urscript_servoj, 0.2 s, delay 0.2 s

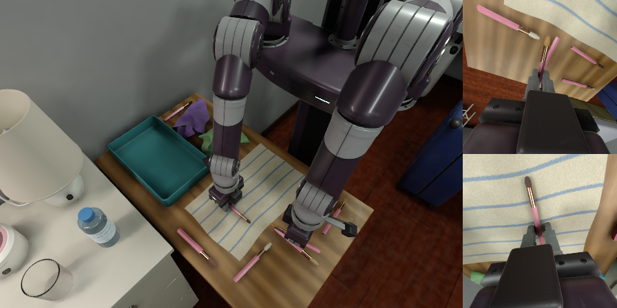R joints -26 63 24 75 0 19 -64, 438 -9 14, -1 -1 -100, 100 1 -1, 22. L joints 4 41 27 99 1 13 -84, 421 217 107, 0 0 -100, -98 -18 0, 10. Torso joints 815. Base. Camera 706 275 790, -43 -42 -80, -68 73 -2
servoj([-0.4456, 1.0933, 0.4242, 1.3048, -0.0070, 0.3295, -1.1247]) # right
rq_move(195) # right
servoj([0.0770, 0.7134, 0.4635, 1.7298, 0.0101, 0.2352, -1.4743]) # left
rq_move(228) # left
set_torso([0.815])
set_base([0.000, 0.000, 0.0000])

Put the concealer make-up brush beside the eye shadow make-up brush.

servoj([-0.4389, 0.9757, 0.4380, 1.3953, -0.0069, 0.3428, -1.1141]) # right
servoj([0.0390, 0.7186, 0.4657, 1.7260, 0.0136, 0.2333, -1.4888]) # left
rq_move(235) # left
set_base([0.000, 0.000, 0.0003])
